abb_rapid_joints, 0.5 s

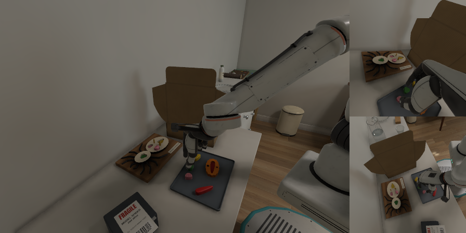R joints -60 14 112 -63 65 104, 446 402 110, 8 16 -98, 85 -53 -2, 22, tips 21 36 176, 21 98 178, 9 61 105, -14 57 93, -31 56 84. Torso joints 429. Camera 86 725 549, 71 -53 -46, -61 -79 -3
MoveAbsJ [-59.6,13.8,111.8,-63.4,65.2,104.2], vmax, fine, tool0;
g_MoveTo 22.2;
Set_thumb [21.3,36.0,176.4];
Set_index [21.5,97.7,178.4];
Set_middle [8.8,61.4,105.0];
Set_ring [-13.8,57.3,93.3];
Set_little [-30.6,55.6,84.4];
Set_torso [429.2];

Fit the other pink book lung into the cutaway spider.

MoveAbsJ [-62.9,17.1,112.8,-65.0,68.5,112.5], vmax, fine, tool0;
g_MoveTo 22.1;
Set_thumb [21.5,35.9,176.4];
Set_index [21.2,97.0,178.3];
Set_middle [8.6,61.9,105.2];
Set_ring [-13.8,57.4,92.9];
Set_little [-30.6,56.2,83.9];
